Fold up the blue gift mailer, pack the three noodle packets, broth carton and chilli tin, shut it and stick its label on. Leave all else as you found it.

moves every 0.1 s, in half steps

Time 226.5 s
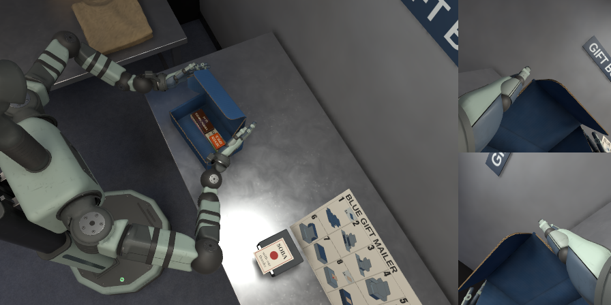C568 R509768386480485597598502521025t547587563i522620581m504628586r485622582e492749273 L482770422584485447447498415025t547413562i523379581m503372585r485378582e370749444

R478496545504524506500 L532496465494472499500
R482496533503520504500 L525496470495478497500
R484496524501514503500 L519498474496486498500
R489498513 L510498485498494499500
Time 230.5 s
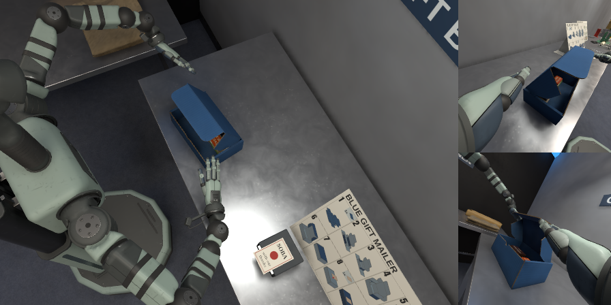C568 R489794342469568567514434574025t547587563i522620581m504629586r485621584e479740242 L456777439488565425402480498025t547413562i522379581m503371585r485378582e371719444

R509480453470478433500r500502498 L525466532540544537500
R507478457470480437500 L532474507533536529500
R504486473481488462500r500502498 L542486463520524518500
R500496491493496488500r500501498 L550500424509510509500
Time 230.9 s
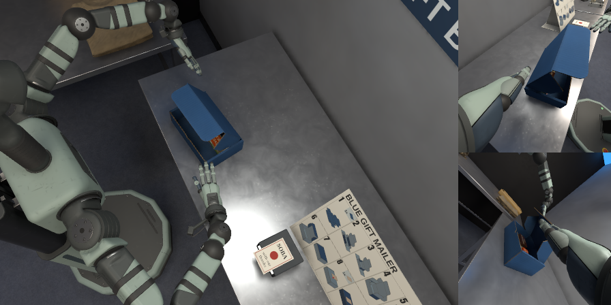C568 R491791334490585552484447583025t547587563i522620581m504629586r485622581e470737232 L463773437460573445409461514025t547413562i522379581m503371585r485378582e396710432

L554508406
R497498501 L548508408
Rr500501499 L528504440
Rr500501499 L508500479
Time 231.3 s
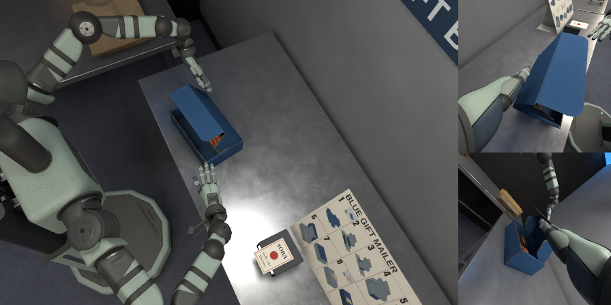C568 R492791334490585552484447584025t547587563i522620581m504629586r485621583e470737232 L472774421459574446409460514025t547413562i522379581m503371585r485378582e402708427

hold
Rr500502498
hold
hold
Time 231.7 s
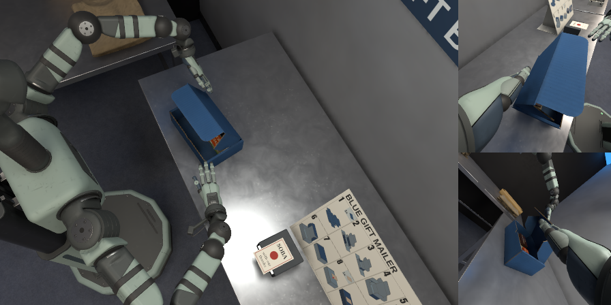C568 R491791335490585552484447584025t547587563i522620581m504629586r485622582e470737232 L472774421459574446409460514025t547413562i522379581m503371585r485378582e402708427

R496498500
L494500499
hold
L495498502
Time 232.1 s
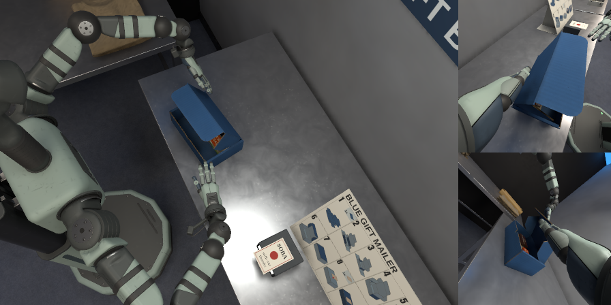C568 R491791335490585552484447584025t547587563i522620581m504629586r485622582e470737232 L472774421459574446409460514025t547413562i522379581m503371585r485378582e401708427

hold
hold
L484506492
R491498505 L474516485499502497500
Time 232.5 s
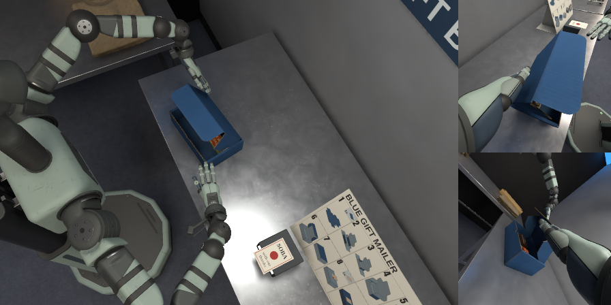C568 R491791335490585552484447584025t547587563i522620581m504629586r485622582e470737232 L470775420459574446409460514025t547413562i522379581m503371585r485378582e400707428

R463498527498500499500 L471524486498504495500
R436500549496502498500 L471530491498506490500
R426500562496504498500 L475544497501510479500
R425500564496506498500 L478558500505514467500i500499499m500501501
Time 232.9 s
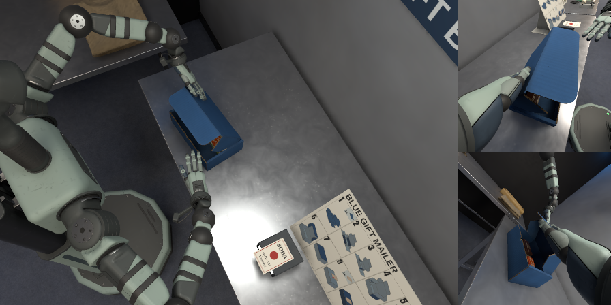C568 R478791346492586550486450585025t547587563i522620581m504629586r485622582e475735236 L465784419466579448406472520025t547413562i522379581m504371585r485378582e394708432

R434504568 L482568505509518458500
R442508574498502499500 L488568507512516457500m500501502
R447512579e560500597 L493544505507510472500i500501501m499501502
R456510574 Lm499501502
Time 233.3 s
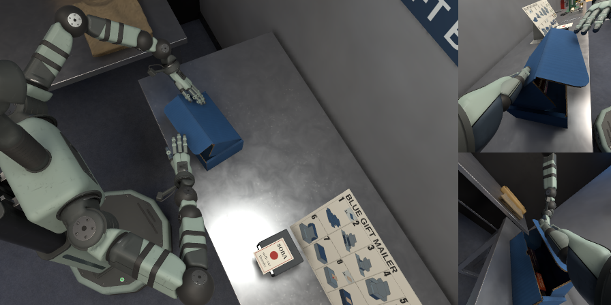C568 R466793363492587548487451586025t547587563i522620581m504629586r485622582e487733253 L464795420483588456404496528026t547413562i523378579m505370584r485378582e388714438

R472506544 Li500501501
R489500513 L496500498501500503500m499502503
Li499502502r500501500
R499498497 Lm498501502
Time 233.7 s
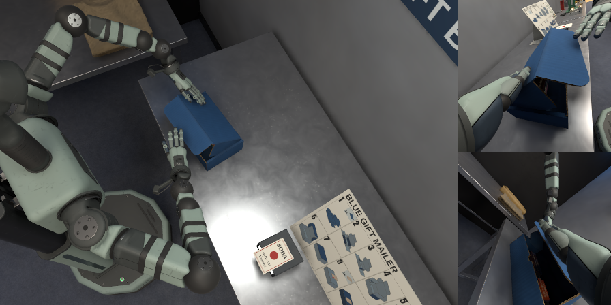C568 R464794366493587549487451586025t547587563i522620581m504629586r485622582e490734261 L464795420483588456404496528026t547413562i523378580m504370584r485378582e388715438

R500500500 Li499503503m499502502
R505508504 L495502497i499503503m499502502
R507514508 Lm499502503
R507520508 Li500503503m499501501
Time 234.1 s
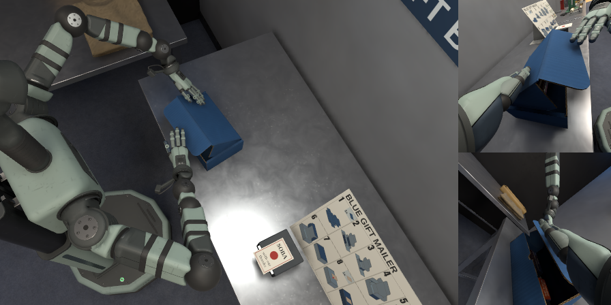C568 R465796368493587549487451586025t547587563i522620581m504629586r485622582e491734262 L464795420483588456404496528025t547413562i522380581m503371586r485379582e388715438

R506522505 Li500503503m499502502
R507522503 Lm500501501
R506520505r500499501 Li500503503m500501500
R510520507r499499501 L496502498502502501500i500503503m500501501
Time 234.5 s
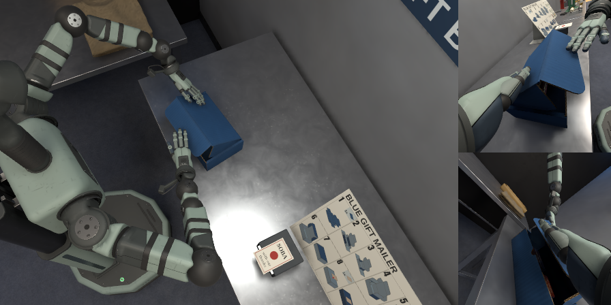C568 R467801369493587549487450586025t547587563i522620581m504629586r487622582e492737265 L464795420483588456404495528024t547413562i522381582m503371585r485379582e388714438

R512520508 L495504497504502497500m500502502
R513520511r498500499 L495504497m500502502
R515520511r497501498 L495504497502500496500
R518520513r496501498 L495504497502500496500m500502502
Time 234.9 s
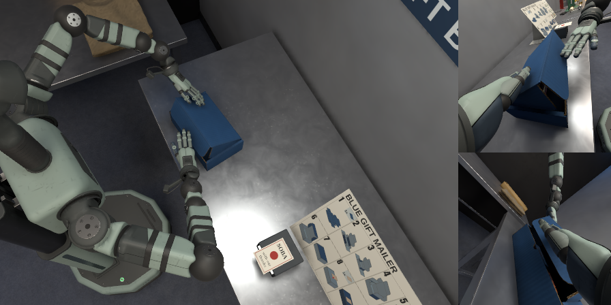C568 R471805371493587549486450586025t547587563i522620581m504629586r488621584e492739268 L463796420485589458404497528024t547413562i522381582m503371585r485379582e387714438

R518520513 L494506499504500495500m500503502
R508524506r495501497 L493516497511500487500i501502503m501503503
R498528499r494501497 L490526493515500478500m501502502
R491528496r494501497 L489534495519502474500m501500501
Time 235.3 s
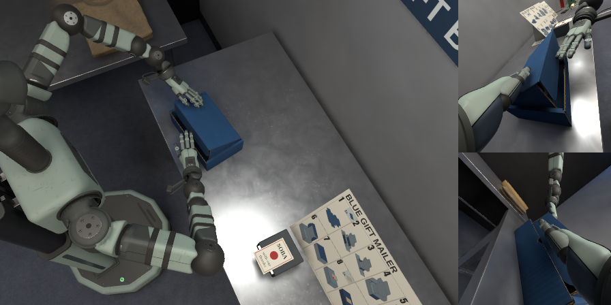C568 R472811372493587549486450586025t547587563i522620581m504629586r487621583e493741271 L463800420497594465404507528024t547413562i522380582m503372585r485379582e384714439

R490524493r493501496 L489538495520502472500i501501501
R492516494r494502495 L492536494519500474500m500502502
R494510495r494503494 L494532495517500479500i501502502m500503503
Rr494504492 L495522496511502490500m500503504
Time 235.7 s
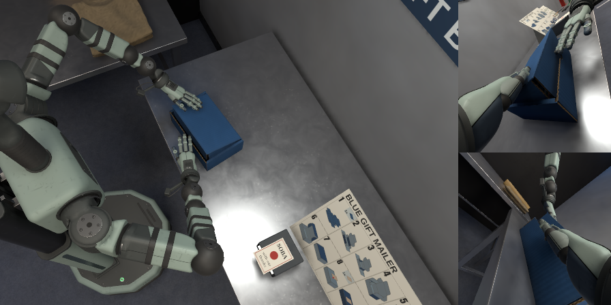C568 R470815371493587549486451586025t547587563i522620581m504629586r485620584e493744272 L462807420515596477407521529025t547413562i522378580m503371584r485379581e381718441

Rr495504491 Li501503504m501503504
Rr495505490
Rr494505490 Lt500500501m501504504
Rr495504492
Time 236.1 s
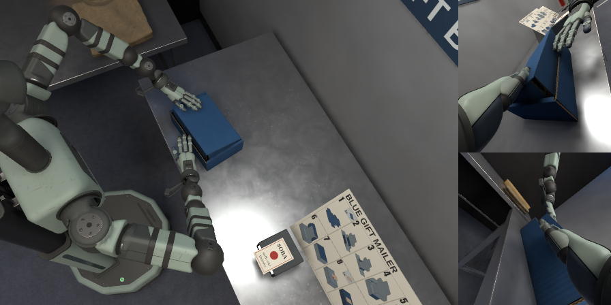C568 R470815371493587548486451586025t547587563i522620581m504629586r485622578e493744272 L463807420516596478407522530025t547413562i522378580m503371585r485379581e381718441

R498494499r495504493 Li501504504m501504504
R483488481 Lt501501501m501504505
R472482456r495503496e488498452 L496508498502502501500t500500501i501504504
R487478430r500500502 L499520497510500489500t501500500
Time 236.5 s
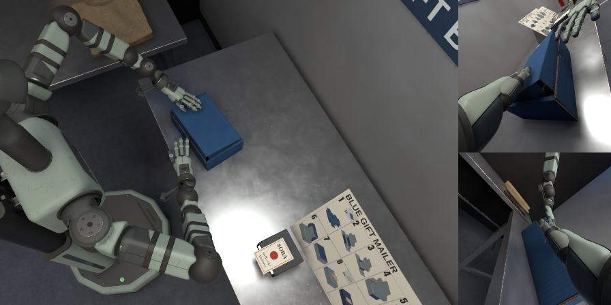C568 R467812364493587549487451586025t547587563i522620581m504629586r480625573e492744267 L463808420517596479408523530025t548413563i523380582m504372586r485379582e381719442

R512476410r504498506 L501534498517500479500t499499500e498536508
R531474402r504497506 L498538499516500481500e501542507
R542474398 L500532500512500488500e505532503
R547474396r501498503 L500526500507500495500t498499500m501502502
